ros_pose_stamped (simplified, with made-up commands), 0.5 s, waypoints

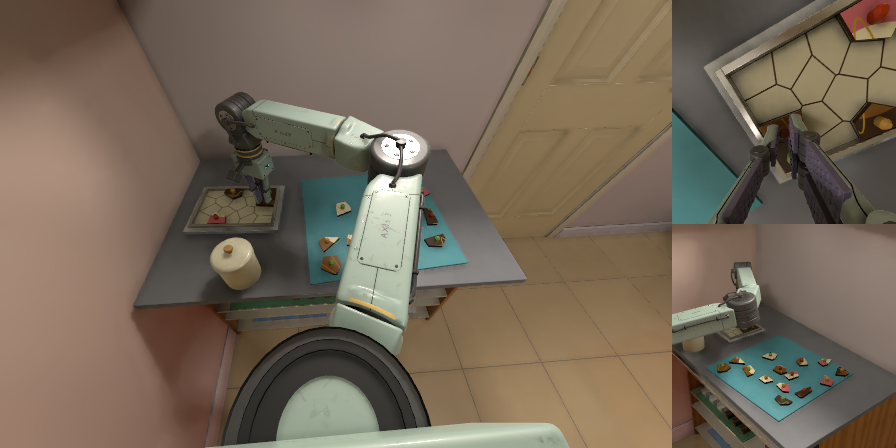R 762 170 44, 0 0 -100, 50 87 0, 11. Base. Camera 232 -5 541, 63 -4 -77, -7 -100 0
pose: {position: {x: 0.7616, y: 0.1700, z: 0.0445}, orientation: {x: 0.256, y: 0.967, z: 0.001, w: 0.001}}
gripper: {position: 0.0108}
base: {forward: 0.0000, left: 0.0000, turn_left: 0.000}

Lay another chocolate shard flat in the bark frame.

pose: {position: {x: 0.7616, y: 0.1700, z: 0.0441}, orientation: {x: 0.256, y: 0.967, z: 0.001, w: 0.001}}
gripper: {position: 0.0258}
base: {forward: -0.0001, left: 0.0002, turn_left: 0.000}
